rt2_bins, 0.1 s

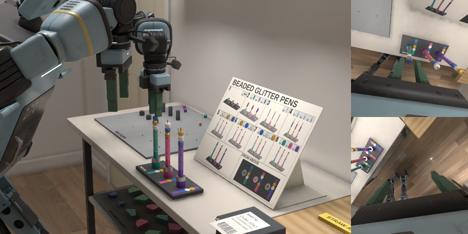R 425 -288 1133, 0 0 -100, 0 -100 0, 110. L 455 70 999, 0 -1 -100, 57 -82 1, 28. Base. Camera 688 -1443 1454, -11 95 -30, 99 11 0

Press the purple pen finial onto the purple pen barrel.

0 128 128 128 128 128 128 0 129 141 131 128 128 128 191 128 128 128
